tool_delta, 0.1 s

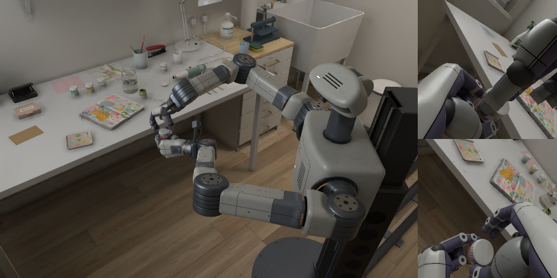R -170 775 1054, 0 100 3, -85 -1 52, 50, tips 16 15 124, 23 79 125, 6 79 125, -10 40 66, -21 39 59. L -181 814 1065, -46 22 86, 88 0 47, 10, tips 11 -25 123, 18 -54 124, 6 -46 60, -10 -43 56, -22 -42 51. Base. Camera 886, 1 61 79, 100 -1 0

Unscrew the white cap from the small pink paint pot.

R496495499491508505501t500500500i500500500m500500500r500500500l500500500 L500500500500500500490t509451474i507537474m500501503r500500500l501501500 B500500500
